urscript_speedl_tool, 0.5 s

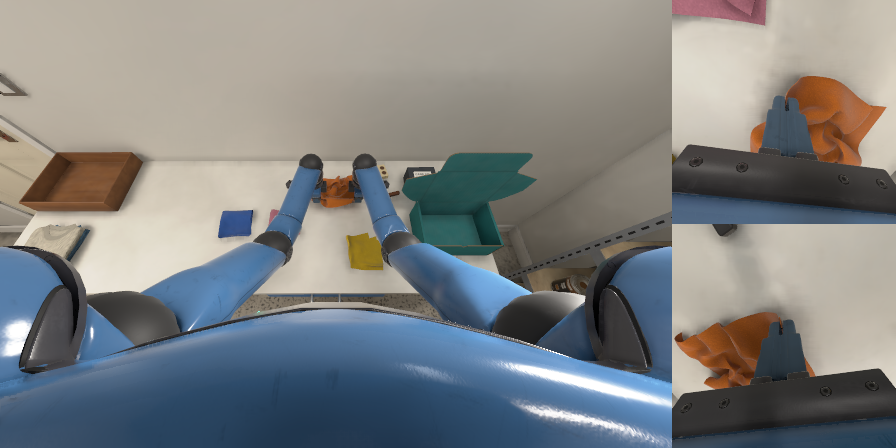R 93 790 523, 0 100 7, -1 7 -100, 2. L -82 790 522, 0 100 7, 0 -7 100, 2. Base. Head 0 63. Camera 842, 0 89 46, 100 0 0

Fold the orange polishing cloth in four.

speedl(in_tool([0.023, -0.025, -0.105, 0.22, 0.00, 0.00]), a=5) # right
rq_move(251) # right
speedl(in_tool([0.017, 0.026, -0.104, -0.24, 0.00, 0.00]), a=5) # left
rq_move(249) # left
set_base([0.000, 0.000, 0.000])
set_head([0.00, 0.00])
